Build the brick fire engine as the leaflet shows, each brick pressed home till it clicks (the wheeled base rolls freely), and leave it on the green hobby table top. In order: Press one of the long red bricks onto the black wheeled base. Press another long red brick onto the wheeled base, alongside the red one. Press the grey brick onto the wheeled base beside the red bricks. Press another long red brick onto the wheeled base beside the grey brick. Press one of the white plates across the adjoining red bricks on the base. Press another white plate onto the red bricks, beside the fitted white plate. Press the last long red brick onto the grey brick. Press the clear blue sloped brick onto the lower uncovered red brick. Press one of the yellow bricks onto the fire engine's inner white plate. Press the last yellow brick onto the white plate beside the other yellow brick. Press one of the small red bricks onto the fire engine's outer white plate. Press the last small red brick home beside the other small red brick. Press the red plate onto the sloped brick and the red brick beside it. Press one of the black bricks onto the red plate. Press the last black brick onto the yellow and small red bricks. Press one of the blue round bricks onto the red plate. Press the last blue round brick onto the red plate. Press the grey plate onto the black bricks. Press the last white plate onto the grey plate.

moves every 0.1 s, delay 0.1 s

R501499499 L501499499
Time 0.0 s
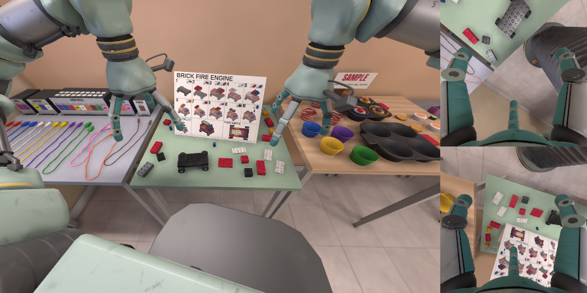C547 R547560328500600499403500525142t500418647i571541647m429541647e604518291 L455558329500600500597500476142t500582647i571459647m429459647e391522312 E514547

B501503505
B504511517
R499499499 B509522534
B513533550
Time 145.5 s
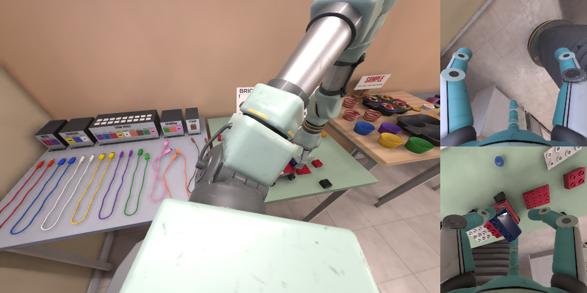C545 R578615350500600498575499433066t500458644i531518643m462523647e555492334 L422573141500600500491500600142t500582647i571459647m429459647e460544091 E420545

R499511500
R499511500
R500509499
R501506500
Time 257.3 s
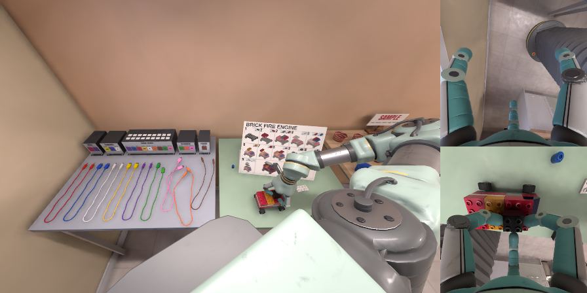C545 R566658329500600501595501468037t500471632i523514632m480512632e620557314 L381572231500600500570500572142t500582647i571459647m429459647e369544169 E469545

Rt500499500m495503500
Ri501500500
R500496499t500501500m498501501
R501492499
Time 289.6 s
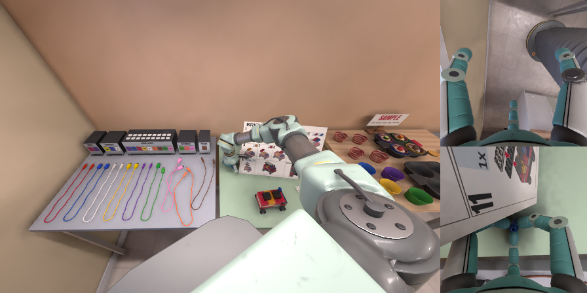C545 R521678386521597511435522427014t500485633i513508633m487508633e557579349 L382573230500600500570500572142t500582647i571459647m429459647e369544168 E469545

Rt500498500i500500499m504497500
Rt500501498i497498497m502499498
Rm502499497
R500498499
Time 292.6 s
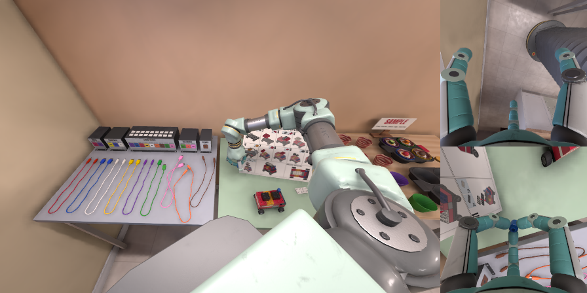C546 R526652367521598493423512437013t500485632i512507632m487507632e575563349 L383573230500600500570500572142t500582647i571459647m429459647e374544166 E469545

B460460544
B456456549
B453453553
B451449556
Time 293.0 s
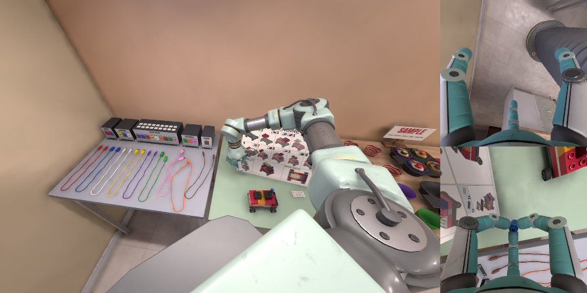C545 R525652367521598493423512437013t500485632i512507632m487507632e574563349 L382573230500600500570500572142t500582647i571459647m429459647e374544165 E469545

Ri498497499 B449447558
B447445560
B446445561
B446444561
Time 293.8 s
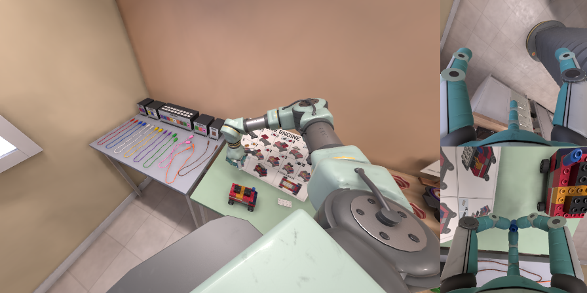C545 R525652368521598494423512437013t500485632i513506633m488507632e572563350 L381573231500600500570500572142t500582647i571459647m429459647e373544166 E469545

B458458548
B461462543
B466467537
B472472531
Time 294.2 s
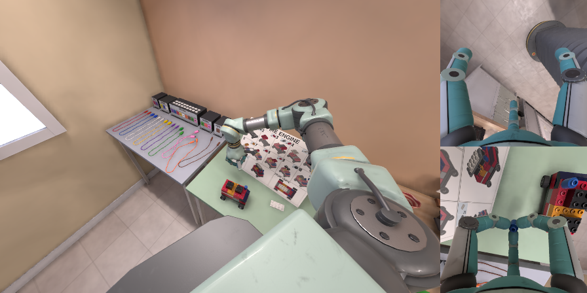C545 R524652368521598493423512437013t500485632i513506633m488507632e571563350 L381573231500600500570500572142t500582647i571459647m429459647e371544167 E469545

B478478525
Ri497499498m502499499 B484484518
B490491511
hold
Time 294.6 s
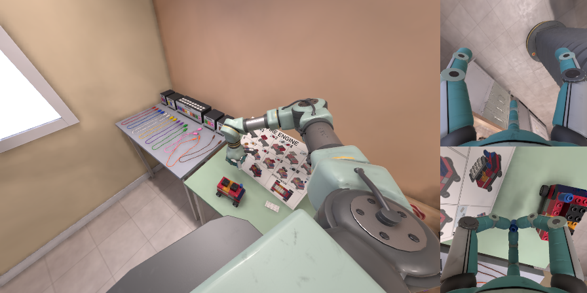C545 R524652368521598493423512437013t500485632i513506633m487507632e570563350 L381572231499600500570500572142t500582647i571459647m429459647e368544169 E469545

hold
hold
hold
hold
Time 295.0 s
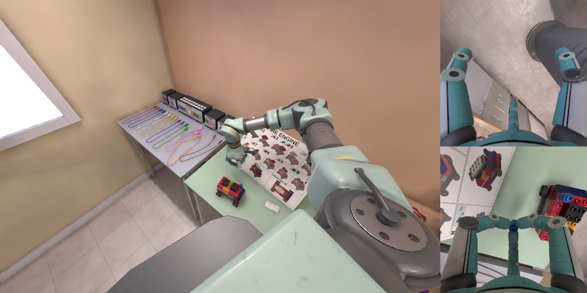C545 R525652368521598493423512437013t500485632i512507633m487507632e572563349 L382573231500600500570500572142t500582647i571459647m429459647e370544168 E469545

hold
hold
hold
hold
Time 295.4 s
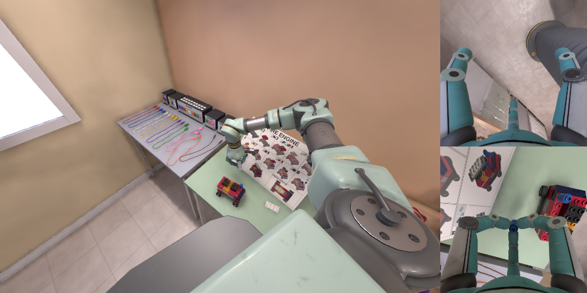C545 R525652368521598493423512437013t500485632i512507633m487507632e572563349 L382573230500600500570500572142t500582647i571459647m429459647e369544168 E469545

hold
E487500
E461500
E428500
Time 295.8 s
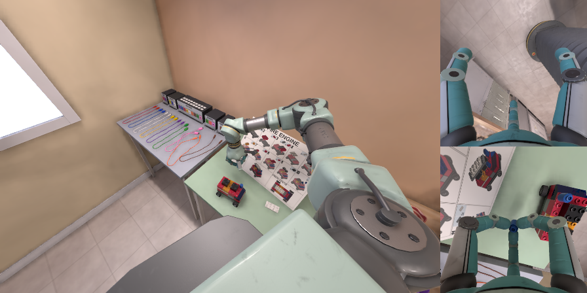C545 R522652368521598494424512436013t500485632i512507633m487507632e570563350 L382573228500600500568500573142t500582647i571459647m429459647e371544166 E468545

E402500
E394500
E408500
E440500
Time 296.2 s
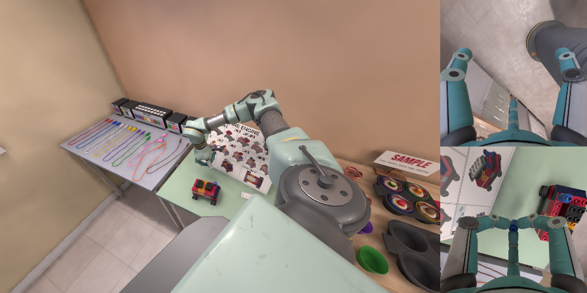C545 R472652367522598502452512413013t500485632i512507633m487507632e522563367 L391573186500600500537500593142t500582647i571459647m429459647e402544124 E447545

hold
hold
hold
hold
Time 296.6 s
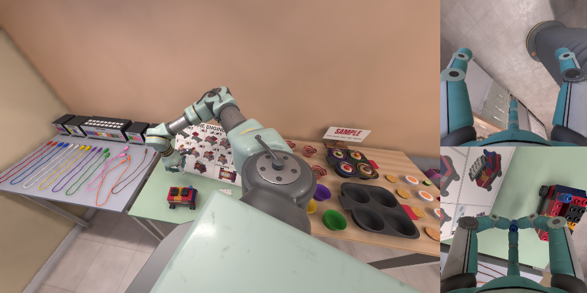C545 R451652361521598505466512407013t500485632i512507633m487507632e501563369 L399573169500600500523500597142t500582647i571459647m429459647e420544110 E438545

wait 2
R501498500
Re499501500 L502502499e499502501
Re500503501 L502506499e499507501
Re501506501 L502512500e499513501
Re502509502 L501517500e498518501
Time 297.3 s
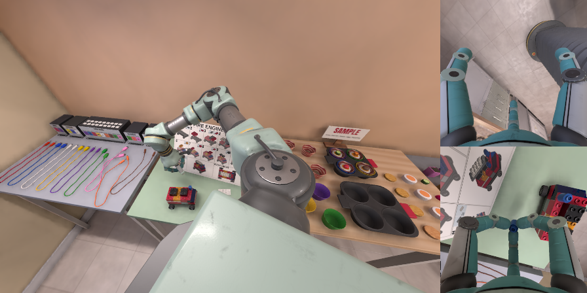C545 R451650361521598505466512407013t500485632i512507633m487507632e501562369 L399573169500600500523500597142t500582647i571459647m429459647e420544109 E438545

Re503510502 L501519500e498520502
Re503510502 L501520500e498521501
Re502510501 L501519500e498520501
Re501508501 L501515500e498516501
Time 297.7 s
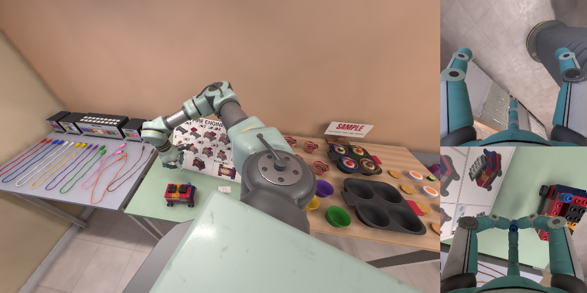C545 R451643361521598505466512407013t500485632i512507633m487507632e503558370 L399573169500600500523500597142t500582647i571459647m429459647e420544110 E438545

R501499500 L501510499e498512501
hold
hold
L502499500
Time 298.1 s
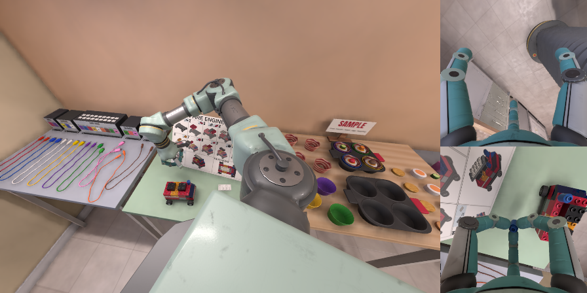C545 R451640361521598505466512407013t500485632i512507633m487507632e503556370 L399572169500600500523500597142t500582647i571459647m429459647e420544110 E438545

hold
hold
hold
R504495494
R507491487501500501500
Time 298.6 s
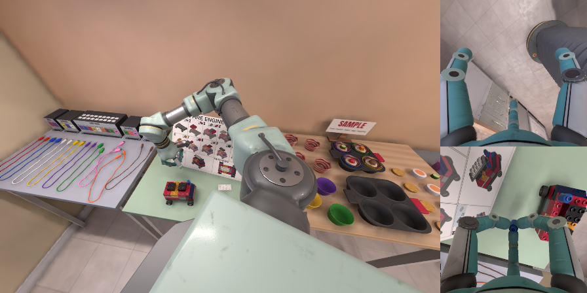C545 R451640361521598505466512407013t500485632i512507633m487507632e503556370 L399573169500600500523500597142t500582647i571459647m429459647e420544110 E438545

R513491474503500502500
R518494461505500503500
R524497448506500503500
R527498441506500503500
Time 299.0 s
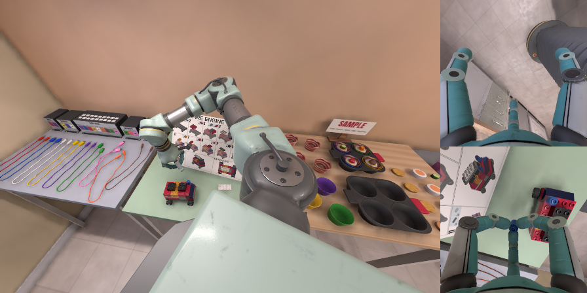C545 R455638352519598509466515407013t500485632i512507633m487507632e506556370 L399573169500600500523500597142t500582647i571459647m429459647e420544110 E438545

R527499441506500503500
R524501447505500503500
R518503459504500503500
R513505472
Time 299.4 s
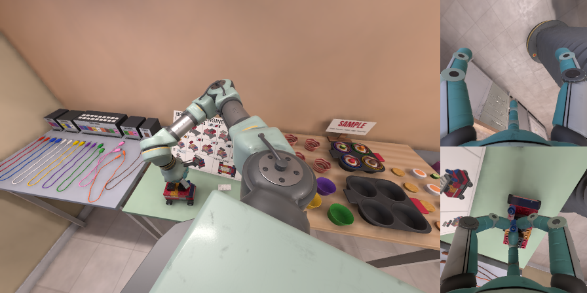C545 R463638333515597516466521408013t500485632i512507633m487507632e502559370 L399573169500600500523500597142t500582647i571459647m429459647e420544110 E438545

R508504486501500501500 L501499500
R505503494
R502502499
Rt500501500i497498498m501498499
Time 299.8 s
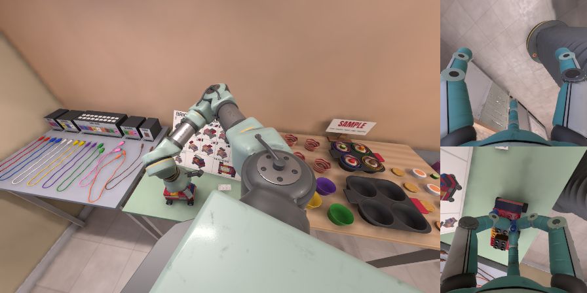C545 R466639328514597518465522409013t500485632i512507633m487507632e500561369 L399573169500600500523500597142t500582647i571459647m429459647e420544110 E438545

hold
R501499500
hold
hold
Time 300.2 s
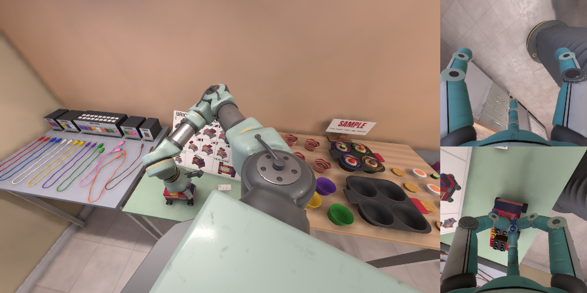C545 R465640328514597517465521409013t500485632i512507632m487506632e500561369 L399573169500600500523500597142t500582647i571459647m429459647e420544110 E438545

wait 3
R501501500
R501504500501500500500
R501509501e495503498
R501512501
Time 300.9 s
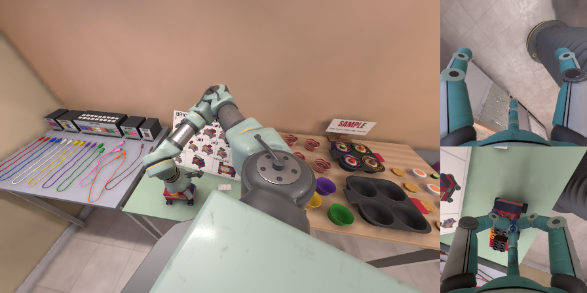C545 R465641328514597518465522409013t500485632i512507632m487506632e499562369 L399573169500600500523500597142t500582647i571459647m429459647e420544110 E438545

R501511501
R501509500
R501505500
R501503500
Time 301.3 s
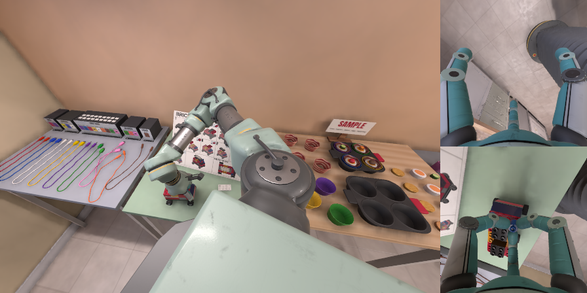C545 R465645328515597518465522409013t500485632i512507632m487506632e499563368 L399573169500600500523500597142t500582647i571459647m429459647e420544110 E438545

R501502500t500502499m502500499
R501503500
hold
hold
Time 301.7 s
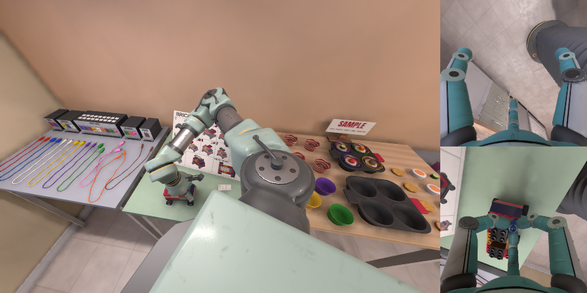C545 R465646328514597518465522409013t500485632i512507632m487506632e498564368 L399573169500600500523500597142t500582647i571459647m429459647e420544110 E438545

hold
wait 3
R501500500
hold
hold
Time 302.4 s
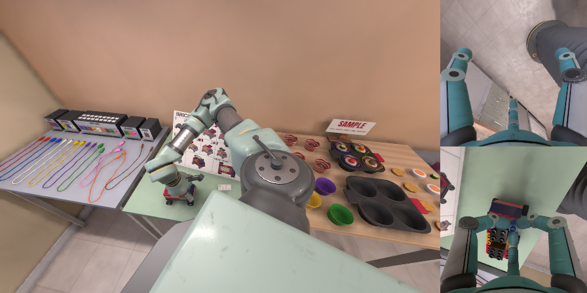C545 R465646328514597518465522409013t500485632i512506632m487506632e498564368 L399573169500600500523500597142t500582647i571459647m429459647e420544110 E438545

Rt500501500i499499500m501500500
Rt500500501i500500501m500500501
Rt500498500i501501500m499501500
Rt500497500i503501500m497502500
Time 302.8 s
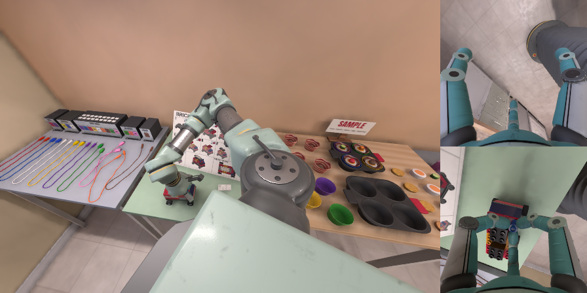C545 R465646328514597518465522409014t500485633i513507633m487507632e498564368 L399573169500600500523500597142t500582647i571459647m429459647e420544110 E438545

Rt500496499i504502499m496502499
Rm497502500
Rt500498500i503502500
hold
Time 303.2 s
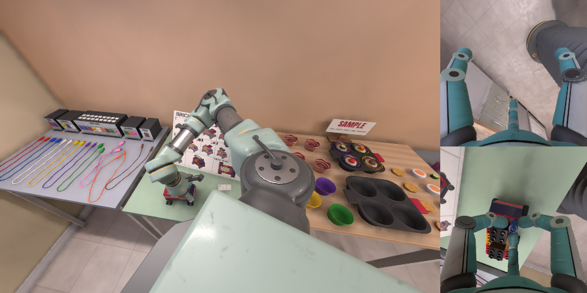C545 R465646328514597518465522409022t500480632i517509632m483509632e498564368 L399573169500600500523500597142t500582647i571459647m429459647e420544110 E438545

R501497500
R501492500i500501500m500501500
R501488500
R501485500
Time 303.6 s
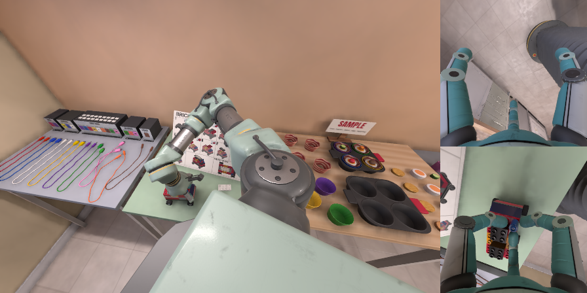C545 R465644328514597518465522409024t500480632i517510632m483510632e499563368 L399573169500600500523500597142t500582647i571459647m429459647e420544110 E438545

R501487500499500501500t500505500i496498500m504498500
R501491501497501503500
R501496501493501506500t500505500i496498500
R502499501488501509500t500504500i496497500m504498500
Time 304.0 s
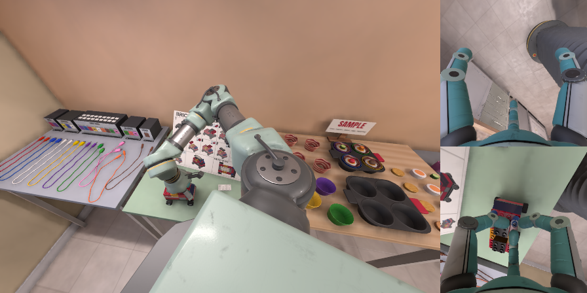C545 R465641328512598515464519409015t500485632i514508632m487508632e502562370 L399573169500600500523500597142t500582647i571459647m429459647e420544110 E438545

R502499501487501511500t500504500i496497500m504498500
R502499501488501510500t500504500i496497500m504498500
R501499500492500507500t500504500i496498500m504497500
R501501500t500504500i496498500m504497500
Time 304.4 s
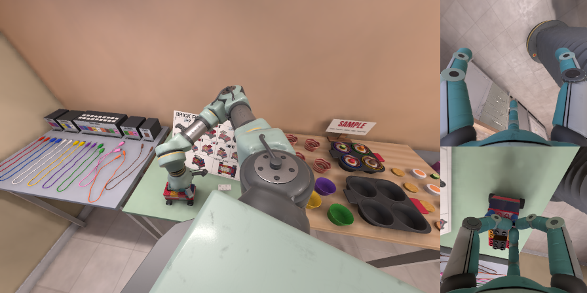C545 R465641328501600502462502407005t500490632i509505633m491505632e515563371 L399573169500600500523500597142t500582647i571459647m429459647e420544110 E438545

R500504499t500504500i495498500m504497500
R500507500t500505500i495498500m504498500
R501510500t500502499i497498498m503499498
R502512500t500505497i494496495m507496495
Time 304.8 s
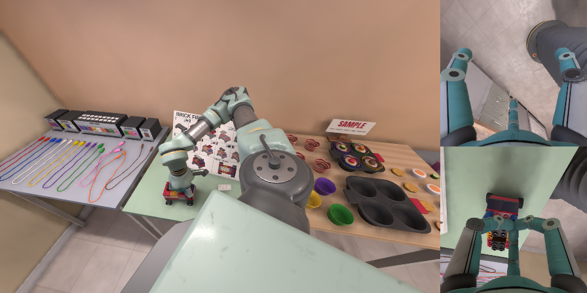C545 R464643328500600500463500407000t500493633i506504633m493504633e516564371 L399573169500600500523500597142t500582647i571459647m429459647e420544110 E438545

R503513500t500510493i487492489m513492489
R503513500t500514490i482489484m519490484
R503514500
Ri484490487m517490487
